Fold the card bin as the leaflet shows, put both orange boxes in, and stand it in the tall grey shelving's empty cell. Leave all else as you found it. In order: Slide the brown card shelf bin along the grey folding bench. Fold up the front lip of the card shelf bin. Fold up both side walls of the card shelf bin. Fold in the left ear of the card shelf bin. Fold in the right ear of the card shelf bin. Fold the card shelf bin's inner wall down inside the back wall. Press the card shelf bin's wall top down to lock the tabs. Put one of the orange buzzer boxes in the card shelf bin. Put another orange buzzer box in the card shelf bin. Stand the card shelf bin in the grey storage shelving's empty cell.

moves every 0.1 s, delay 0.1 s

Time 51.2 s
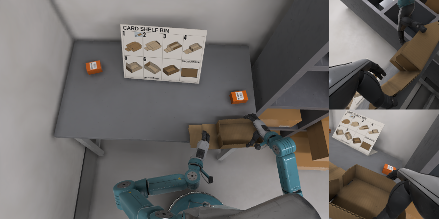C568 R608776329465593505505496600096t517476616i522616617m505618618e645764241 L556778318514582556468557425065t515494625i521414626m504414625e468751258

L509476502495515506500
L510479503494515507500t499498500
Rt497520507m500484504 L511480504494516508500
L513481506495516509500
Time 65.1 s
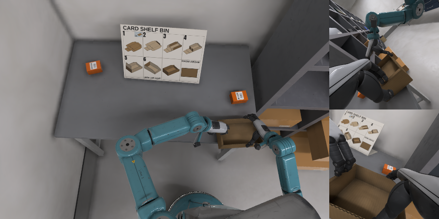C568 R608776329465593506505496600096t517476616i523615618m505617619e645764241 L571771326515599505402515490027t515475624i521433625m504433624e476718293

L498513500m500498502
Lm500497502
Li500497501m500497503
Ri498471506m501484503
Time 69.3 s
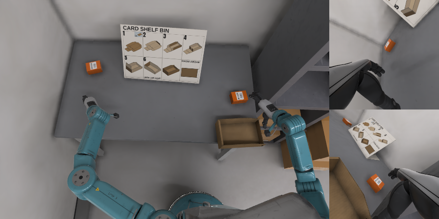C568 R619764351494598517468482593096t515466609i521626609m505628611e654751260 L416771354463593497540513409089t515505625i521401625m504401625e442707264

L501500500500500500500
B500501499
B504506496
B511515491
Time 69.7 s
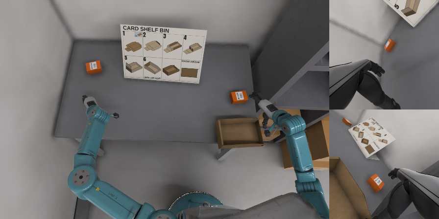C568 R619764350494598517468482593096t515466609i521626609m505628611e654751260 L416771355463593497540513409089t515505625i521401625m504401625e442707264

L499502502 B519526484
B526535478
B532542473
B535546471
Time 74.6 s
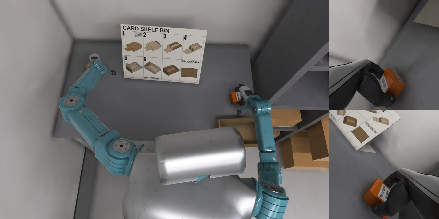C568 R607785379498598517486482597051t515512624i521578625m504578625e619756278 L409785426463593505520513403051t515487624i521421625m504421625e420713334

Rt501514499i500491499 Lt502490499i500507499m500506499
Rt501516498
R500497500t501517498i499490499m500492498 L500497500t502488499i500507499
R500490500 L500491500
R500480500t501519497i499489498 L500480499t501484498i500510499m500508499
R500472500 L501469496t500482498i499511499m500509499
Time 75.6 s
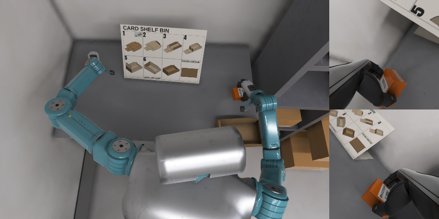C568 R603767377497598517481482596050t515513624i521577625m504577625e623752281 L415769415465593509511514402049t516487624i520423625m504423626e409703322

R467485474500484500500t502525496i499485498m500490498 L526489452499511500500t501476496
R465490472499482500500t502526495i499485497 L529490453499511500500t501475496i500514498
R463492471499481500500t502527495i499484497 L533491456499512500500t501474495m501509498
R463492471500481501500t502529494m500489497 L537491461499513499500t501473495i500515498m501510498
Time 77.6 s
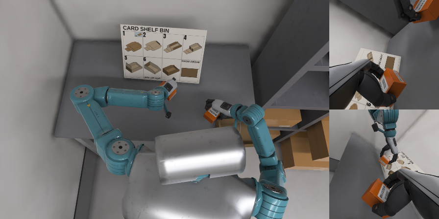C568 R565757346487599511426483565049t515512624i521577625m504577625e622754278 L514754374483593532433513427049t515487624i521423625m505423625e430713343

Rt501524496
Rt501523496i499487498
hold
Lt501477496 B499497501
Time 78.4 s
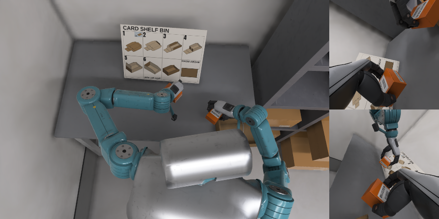C568 R569757344487599511424483563049t515512624i521577625m505577625e626754278 L519753371483593532433513427049t515487624i521423625m505423625e436713342

B493450524
B493443527
B493439529
B492437530
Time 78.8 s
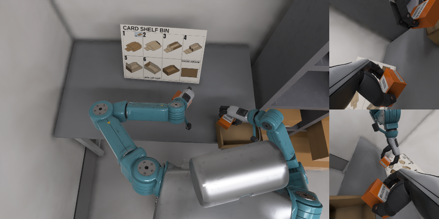C568 R583756338486599510420483557049t515512624i521577625m505577625e644754276 L531753360481593531439513422049t515487624i521423625m505423625e450713326

B492437530
B492439530
B493443528
B494449524
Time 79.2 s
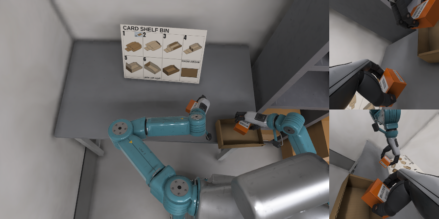C568 R601757332485598509415483549049t515512624i521577625m505577625e667754276 L547753349478593529447513416049t515487624i521423625m505423625e469713307

B495457520
Lt502477496m499509498 B495467516
B497477511
B498488506
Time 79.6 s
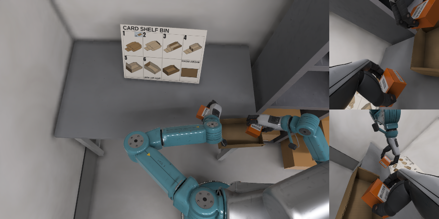C568 R613757329484598508412482544049t515512624i521577625m505577625e683754277 L558753343476593528452513413049t516487624i521423625m504423625e484713296

hold
hold
hold
hold
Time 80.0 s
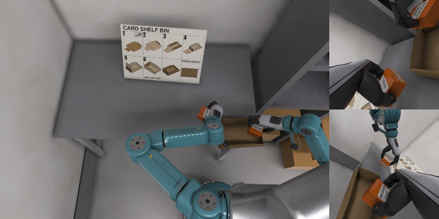C568 R613757329485598508412483544049t515512624i521577625m505577625e686754277 L558753342476593527452513413049t516487624i521423625m503423625e486713294

hold
hold
hold
R499506500
R499514501
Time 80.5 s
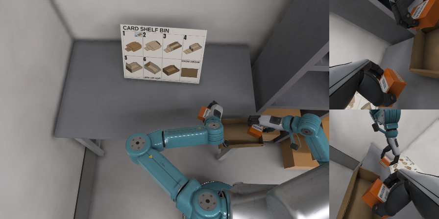C568 R613757329484598508412483544049t515512624i521577625m505577625e686755277 L559753342476593527452513413049t516487624i521423625m503423625e486713294

R498522501
R497527501500501500500
R498530500
R500530500
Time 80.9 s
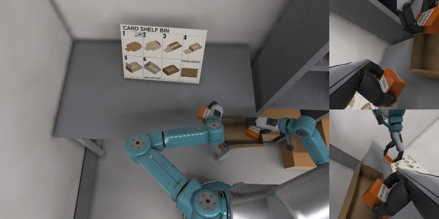C568 R612767329485599508412483544049t515512624i521577625m504577625e686758271 L559753342476593527452513413049t516487624i521423625m503423625e486713294

R501528500
R500526500
R500522500
R500518500
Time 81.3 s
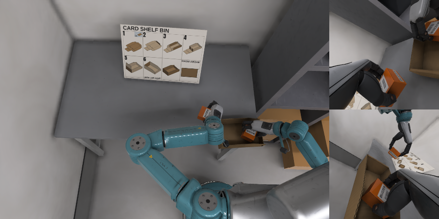C568 R612778329485599508412483544049t515512624i521577625m504577625e686759267 L559753342476593527452513413049t516487624i521423625m503423625e486713294

R500513500
R500509500
R500504500 Lt500476496i499513498m501509498
Rt502523497
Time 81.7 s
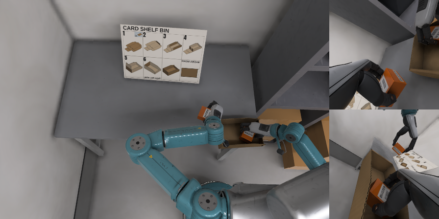C568 R612784329485599508412483544049t515512624i521577625m504577625e686760265 L559753342476593527452513413049t516487624i521423625m503423625e486713294

hold
hold
Rt501512499i500494499m500495499
Rt500500499i500499500m500499500
Rt500499500i500501500m500501500
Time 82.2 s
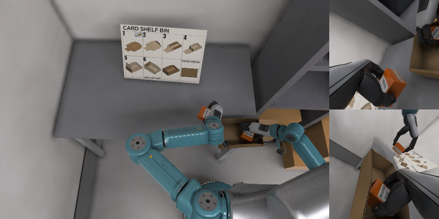C568 R612784329485599508412483544051t515511624i521577625m504577625e686760265 L559753342476593527452513413049t515487624i521423625m504423625e486713294

Rt500499500i500502500m500502500
Rt500499500i500503500m500503500
Rt500499500i500503500m500503500
Rt500494500i500508500m500508500
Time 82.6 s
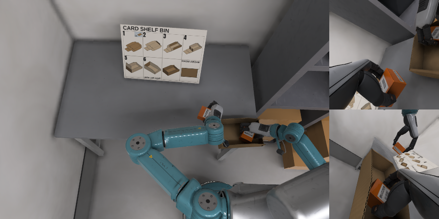C568 R612784329485599508412483544056t515509624i521580626m504580626e686760265 L559753342476593527452513413049t515487624i521423625m504423625e486713294

Rt500495500
Rt500498500
Rt500501500
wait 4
R500496500
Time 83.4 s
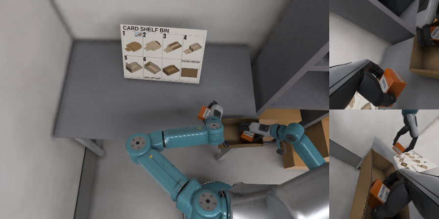C568 R612784329485599508412483544066t515506624i521587626m504587626e686760265 L559753342476593527452513413049t515487624i521423625m504423625e486713294

R500488500
R500478500
R500468500
R500462500e497494516
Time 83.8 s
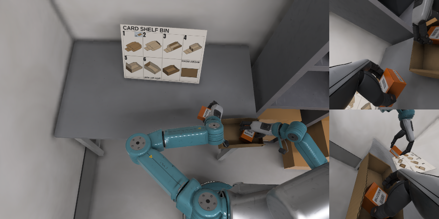C568 R612777329485598508412483544066t515506624i521587626m504587626e687760267 L559753342476593527452513413049t515487624i521423625m504423625e486713294

R500458501e495492520
R500465500498503502500
R500480500495509505500
R500492500493513506500
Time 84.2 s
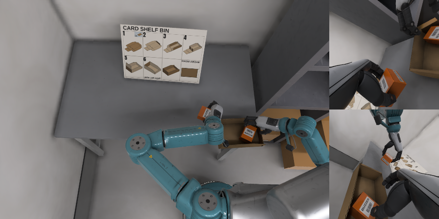C568 R612761329482598506415481550066t515506624i521587626m504587626e685757273 L559753342476593527452513413049t515487624i521423625m504423625e486713294

R500497500493515507500
R500500500492515507500 L504501498
R500501500492515507500 L512502495
R501501500493515507500 L522505491
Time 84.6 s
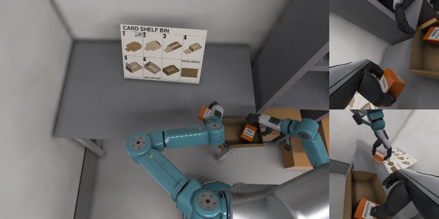C568 R612761329474596500429481567066t515506624i521587626m504587626e683759270 L560754342476593527452513413049t515487624i521423625m504423625e487713294

R501500500493515507500 L532507487
R500501499493515507500 L537508485
R501501499493515507500 L538509485
R501501499492515507500 L539509485500501500500e540514519
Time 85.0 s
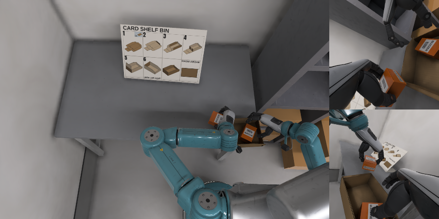C568 R612761328463593497448482584066t515506624i521587625m504587626e680762265 L574757337476593527452513413049t515487624i521423625m504423625e498720302

R500501499492515506500 L539509484e542512516
R500501499493515506500 L534507486e538511511
R500501499493515507500e496503490 L526506489
R500501499493515507500e499502492 L516504493
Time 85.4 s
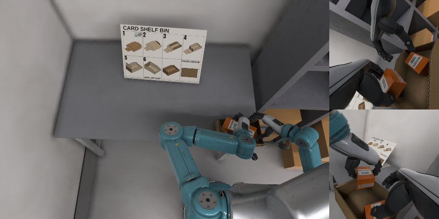C568 R612761328453588496470488595066t515506624i521587626m504587626e675765260 L589760330476593528452513413049t515487624i521423625m504423625e515725308

R500502499493515507500e498503492 L507502497
R500501499493513506500e498502494
R500501499495510505500e500501496
R500500500497507503500 L500499500
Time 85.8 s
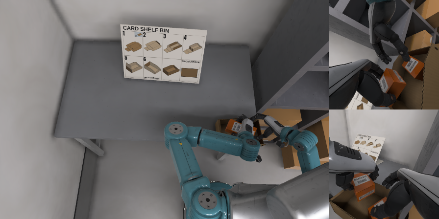C568 R611761328444583498491497600066t515506624i521587626m504587626e674766257 L592761329476593528452513413049t515487624i521423625m504423625e520727309

hold
hold
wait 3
L499500501
hold
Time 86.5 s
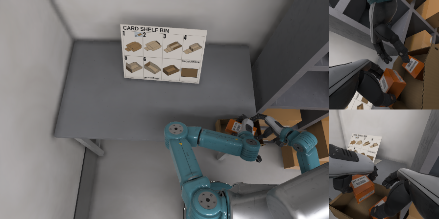C568 R611761328443582499495498600066t515506624i521587626m504587626e674767256 L592761329476593528452513414049t515487624i521423625m504423625e520727309

hold
hold
Rt500495500i500506500m500506500 L500507500
Rt500489500i500511500m500512500 L500515500
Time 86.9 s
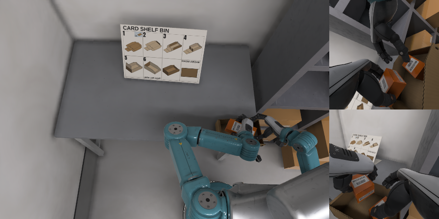C568 R611761328443582499495498600066t515506624i521587626m504587626e674767256 L592761329476593528452513414049t515487624i521423625m504423625e520727309

Rt500485499i500515499m500516500 L500523500
Rt500483497i500516497m500517498 L500529499
Rt500483493i500517493m500517494 L500531500e498511493
Rt500484492i500517490m500517491 L500530500e499509493
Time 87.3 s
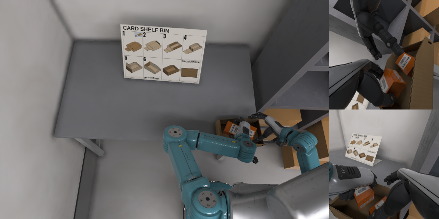C568 R611761328443582499495498600096t515488623i521606624m504606625e674767256 L592772329476593527452513413049t515487624i521423625m504423625e519731307

Rt501483490i500516489m500516489 L500525500e499508494
Rt499487491i500513491m500513491 L499520499
Rt500492494i500508494m500508494 L499514499
Rt500497497 L500509500
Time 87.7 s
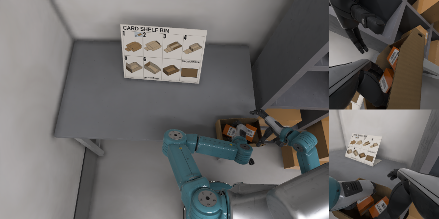C568 R611761328443582498495498600096t515469612i521625612m504625613e674767256 L592782329476593527452513413049t515487624i521423625m504423625e518735304

Rt500499498 L500505500
hold
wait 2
L500501500t501483498i500510499m500508498
Lt500494500i500503500m500503500
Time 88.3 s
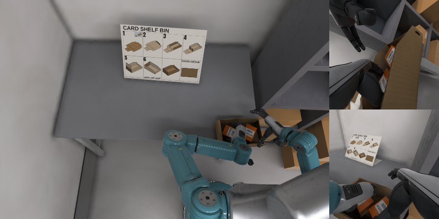C568 R611761328443582499495498600096t515467609i521627610m504628611e674767256 L592784329476593528452513413049t515487624i521423625m504423625e518736303

Lt500501500i500499500m500499500
Lt500501500i500499500m500499500
Lt500501500i500498500m500498500
Lt500502500i500498500m500498500
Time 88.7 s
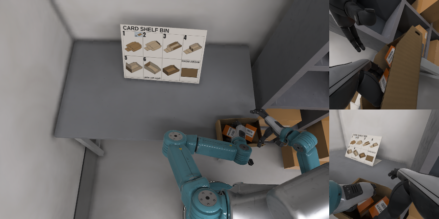C568 R611761328443582499495498600096t515467609i521627610m504628611e674767256 L592784329476593527452513413054t514489624i521421626m504420626e518736303

Lt500505500i500495500m500494500
Lt501506500i500493500m500493500
Lt501504500
Lt500501500
hold
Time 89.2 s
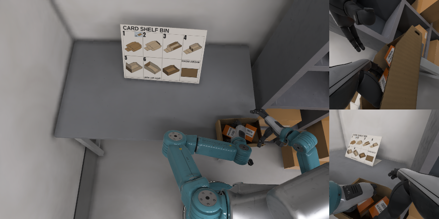C568 R611761328443582499495498600096t515467609i521627610m504628611e674767256 L592784329476593528452513413066t515494625i521414626m504413626e518736303

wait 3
L500498500
L500492500
L500483500
L500473500
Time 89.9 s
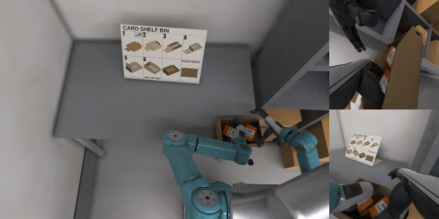C568 R611761328443582499495498600096t515467609i521627610m504628611e674767256 L592782329476593528452513413066t515494624i521413626m504413626e518735304

R498501500e503499501 L500465500e503485510
R490505500e504498504 L500460500e504481512
R481508501e501498506 L498459501
R477510501e495500505 L483468503
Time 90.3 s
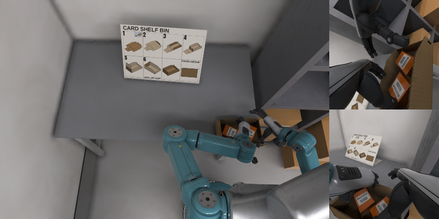C568 R610762328443582498495498600096t515467609i521627610m504628611e675766257 L592769329476593528452514414066t515494624i521413626m504413626e519730307

R478510501e494500505 L466479507
R486506500e497500504 L454490508
L450497509
L448501509
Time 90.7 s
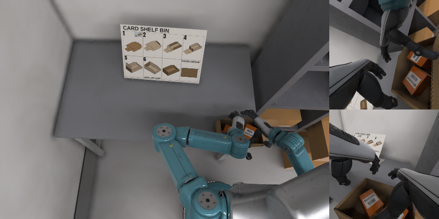C568 R601766328443582498495498600096t515467609i521627610m504628611e673766259 L579759332476593528452513414066t515494624i521413626m504413626e506723305

R500500500 L449502509
L458501508
L471501505
L485501502
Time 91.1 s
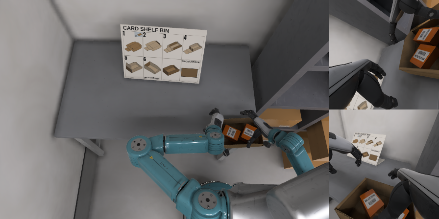C568 R601766328443582499495498600096t515467609i521627610m504628611e673766259 L558759335476593528452513414066t515494624i521413626m504413626e485716291

L495500501
hold
hold
R501509500
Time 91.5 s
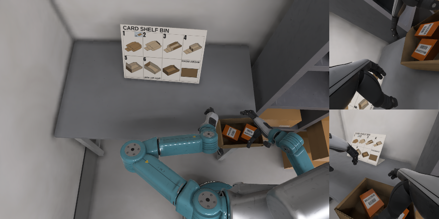C568 R601766328443582499495498600096t515467609i521627610m504628611e673766259 L554759336476593528452513414066t515494624i521413626m504413626e482715287

R501517500
R500520500
R500518500
R500515500
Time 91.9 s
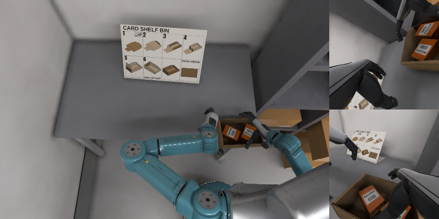C568 R601773328443582498495498600096t515467609i521627610m504628611e674767256 L554759336476593528452513413066t515494624i521413626m504413626e482715288

R500510500
R500506500
hold
hold
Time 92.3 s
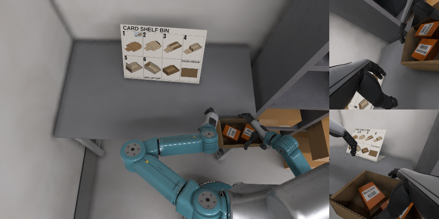C568 R601776328443582498495499600096t515466609i521627610m504628611e675767254 L554759336476593528452513413066t515494624i521413626m504413626e482715288

hold
Rt500499500i500494505m500494505
Ri500488509m500488509
Ri500487509m500487509
Ri500494504m500487508
R500501499t499512508i499495502m500499499
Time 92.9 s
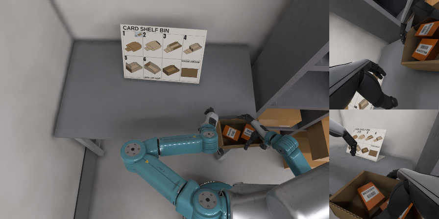C568 R601776328443582498495498600096t516465608i522619616m504619619e675767254 L555759336476593528452513413066t515494624i521413626m504413626e482715288

Rt500523513i499488504m500497498
Rt500533515i498480505m500493499
Rm500491501
Rt499530511i499478506m500488503
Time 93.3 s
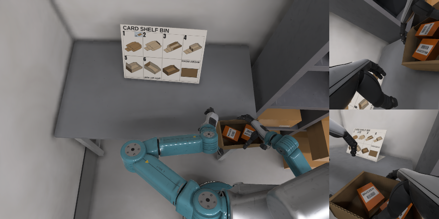C568 R601776328443582498495499600096t517474615i521616617m504617618e675767254 L555759336476593528452513413066t515494624i521413626m504413626e482715288

Ri499477507m500487503
hold
Rt498527509
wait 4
Rt498526508m500487503
hold
hold
hold
Rt497524508i499476507m500486503
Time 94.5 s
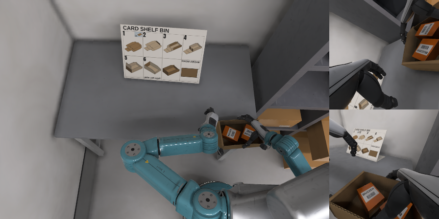C568 R601776328443582499495498600096t516475616i522615618m504616619e675767254 L555759336476593528452513413066t515494624i521413626m504413626e482715288

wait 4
Rt497523507
hold
hold
R500499500
R500495500t497521507i499475506m501485503
R500489501
R500484501
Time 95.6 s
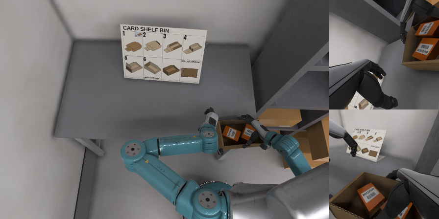C568 R601774328443582499495498600096t514476617i522615618m505616619e674767255 L554759336476593528452513413066t515494624i521413626m504413626e482715288

R500482500
R500482500t500520506i498475506m500484503
R500489500
Rt501519506
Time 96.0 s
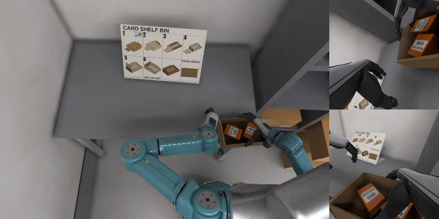C568 R601768328443582499495498600096t515476617i522615618m504616619e673766258 L554759336476593528452513413066t515494624i521413626m504413626e482715288

hold
hold
R510499500500503500500
R521499500500506500500
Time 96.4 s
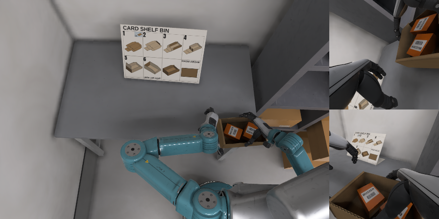C568 R602767328443582499496498600096t516476617i521615618m504616619e673766258 L554759336476593528452513413066t515494624i521413626m504413626e482715288

R534499500500509501500t498517506i499474507m501483504
R543499500500512501500
R547499499500513501500
R547499499500513500500
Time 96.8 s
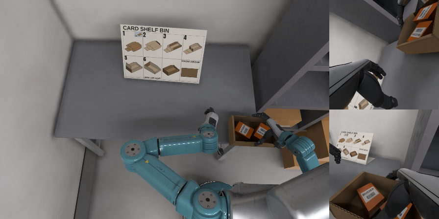C568 R617767329442581507511498599096t516476617i522615618m504616620e680766252 L555759336476593528452513414066t515494624i521413626m504413626e482715288

R546499500499515500500
R546499500499516500500
R544500500500516500500
R541500500500517500500e508496481
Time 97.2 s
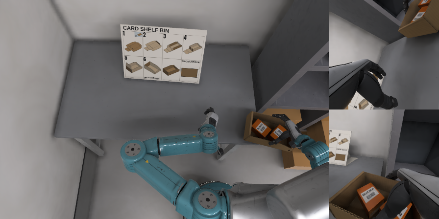C568 R640767329445581521535499594096t516476617i522615618m504615620e688764240 L555759336476593528452513414066t515494624i521413626m504413626e482715288

R537499500500517500500
R534499500500517500500
R532500500500517500500i498473506
R531500500500517500500
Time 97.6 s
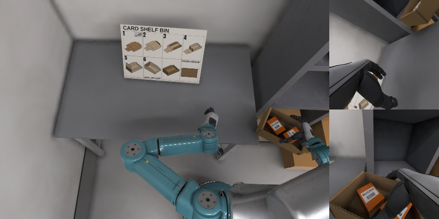C568 R654766330451581533555500583096t516476617i522615618m504615620e689764234 L555759336476593528452513413066t515494624i521413626m504413626e482715287

R530500501500517500500
R528500501500517500500
R527500500500517499500
R526500500500517499500
